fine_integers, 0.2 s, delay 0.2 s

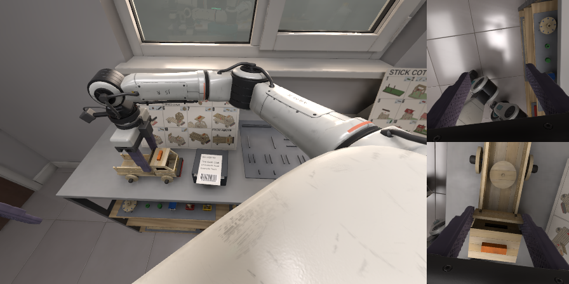R 492 -16 88, 0 0 -100, 82 -57 0, 73. L 380 280 147, -1 1 -100, 82 -57 -1, 86. Base. Head -33 49. Camera 135 -43 497, 55 -36 -75, -55 -84 0
49177,-1581,8838,27857,14494,-43,7316,38002,27980,14721,-27769,-14430,97,8649,0,0,0,-5783,8503

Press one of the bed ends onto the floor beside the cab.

49159,-1564,7883,27860,14491,-36,6317,38001,27955,14713,-27769,-14430,97,8650,2,-7,-1,-5778,8503
